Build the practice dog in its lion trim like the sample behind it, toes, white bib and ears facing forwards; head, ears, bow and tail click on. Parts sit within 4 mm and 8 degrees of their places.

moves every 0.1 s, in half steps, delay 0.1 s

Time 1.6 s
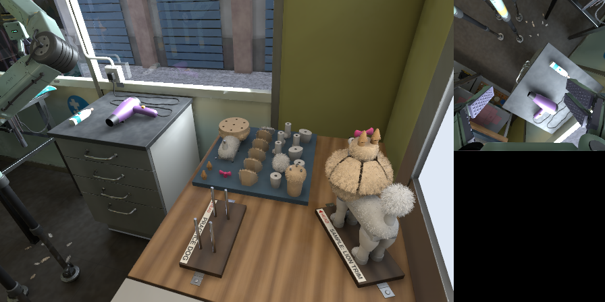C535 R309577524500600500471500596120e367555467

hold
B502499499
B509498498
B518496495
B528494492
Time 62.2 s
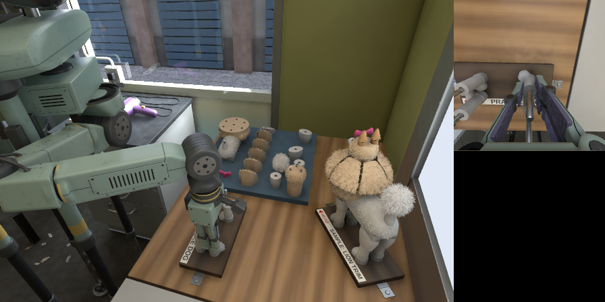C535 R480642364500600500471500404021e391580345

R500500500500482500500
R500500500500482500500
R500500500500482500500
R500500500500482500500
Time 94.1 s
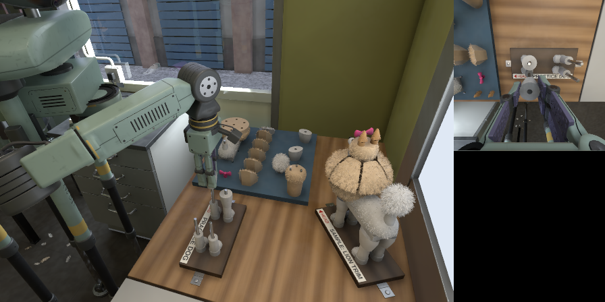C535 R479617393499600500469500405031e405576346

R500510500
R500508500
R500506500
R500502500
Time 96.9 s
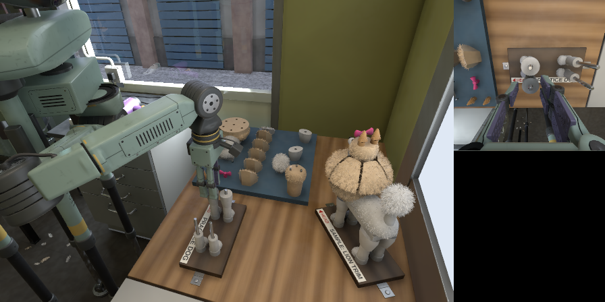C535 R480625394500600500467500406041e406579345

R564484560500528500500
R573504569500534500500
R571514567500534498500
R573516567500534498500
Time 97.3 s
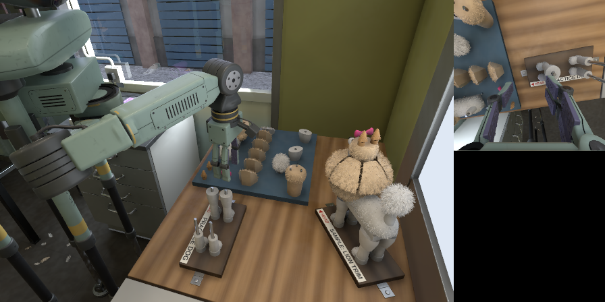C535 R493619406499600500449500414065e423569350

R575516569500534498500e596502537
R573516569500534498500e598522537
R573516569500534498500e591514545
R573516569500536498500
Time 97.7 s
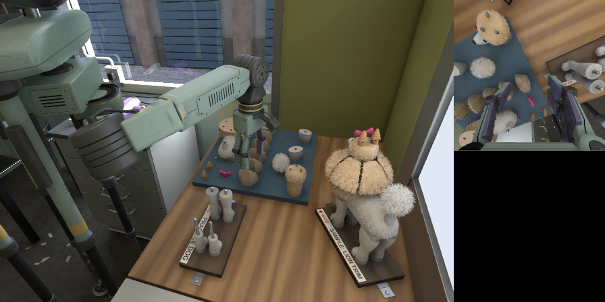C535 R509623420499600500429499430068e444569358

R575516569500536498500
R575516567500534498500
R575516569500534498500
R575516569500534496500
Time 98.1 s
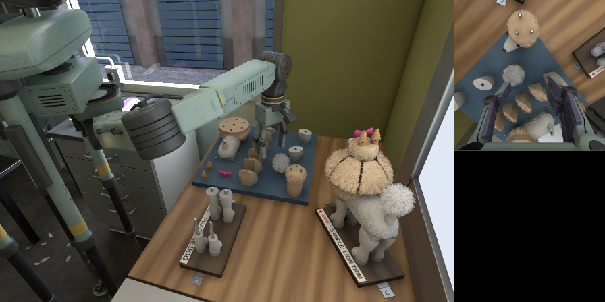C535 R525626435499600500413499451068e461568371

R573516567500534496500
R569522562500532498500
R562530555500528498500
R542534537500520498500
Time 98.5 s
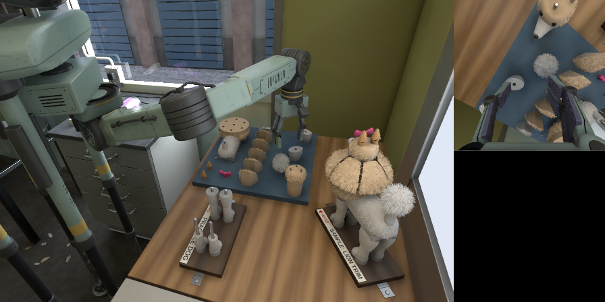C535 R540629450499600500403499474068e475569387

R524534521500512498500
R509522505
hold
hold
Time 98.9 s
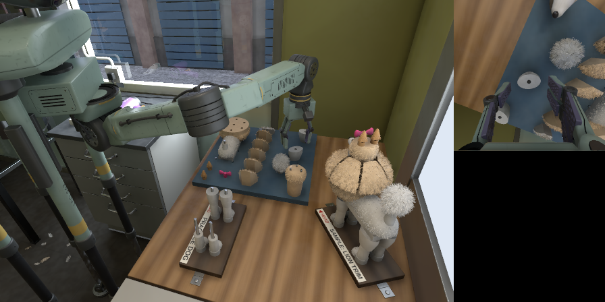C535 R546636455500600500401500484068e480573394

hold
R500510500500492500500
R500520500500486500500
R500534500502484500500
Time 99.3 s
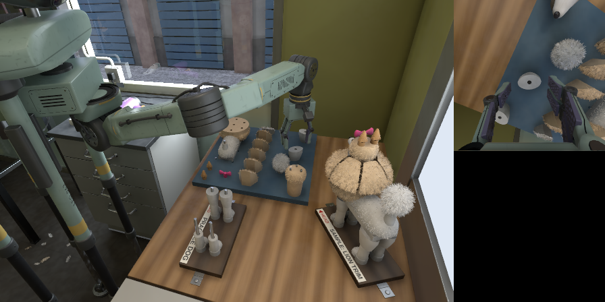C535 R546636455500600500402500482068e480573393

R500540498502488500500
R500536498500494500500
R500526500
R500514502
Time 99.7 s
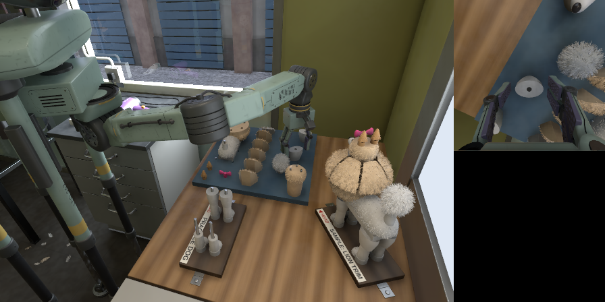C535 R547644455500600500404500473068e481577392

R500506500
hold
R500500500500500500476
hold
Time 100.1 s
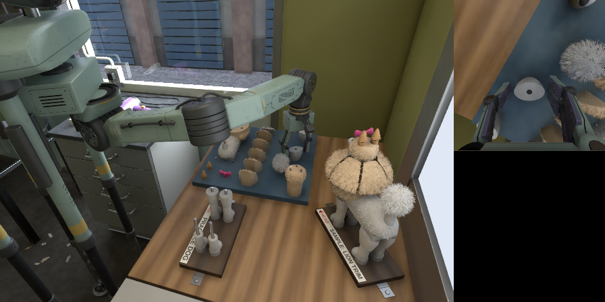C535 R546646455500600500404500473068e481578392

hold
hold
hold
hold
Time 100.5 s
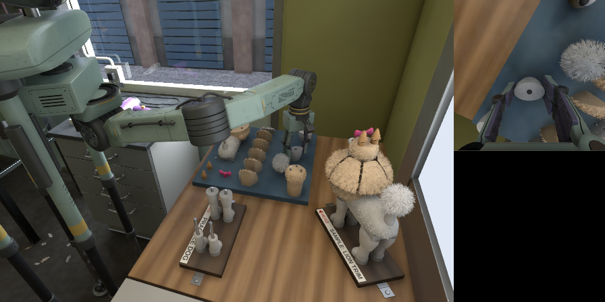C535 R546646455500600500404500473048e481578392

hold
hold
R498480498
R496458496500498500500
R490434485500494500500
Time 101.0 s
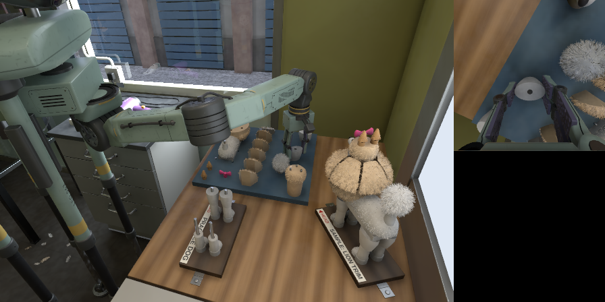C535 R546644455500600500404500473047e481577392

R481422474500492500500
R476428465500490500500
R474442463500488502500e471478469
R476464467500490502500e477490471
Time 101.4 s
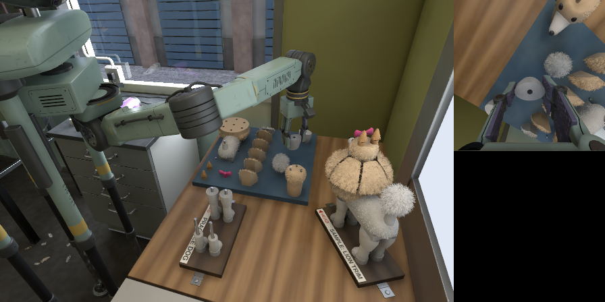C535 R543629450501600500405501468047e476570388

R475478469500490502500
R469486456500486500500
R457488439500482500500
R446488425500478502500
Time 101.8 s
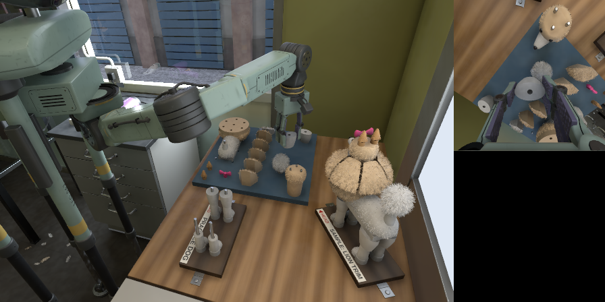C535 R537623442501600500409501459047e470568381

R441486419500476502500
R441486419500474502500
R439486417500474502500
R439486419500474502500
